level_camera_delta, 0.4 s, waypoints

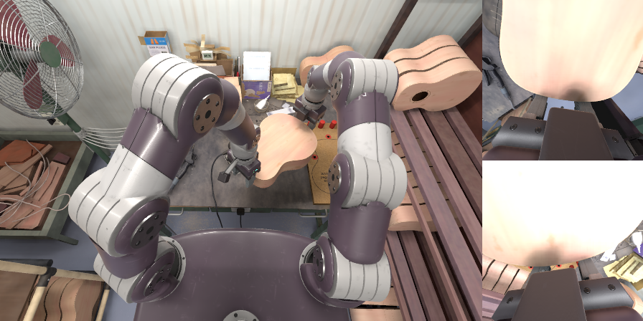R 229 653 541, 1 100 2, -68 -1 73, 50. L 7 656 334, 0 100 -1, 67 0 -74, 50. Base. Camera 1657, 0 86 52, 100 0 0

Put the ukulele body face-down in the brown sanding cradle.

R509499451497536502499 L470496543500536499499 B500500500
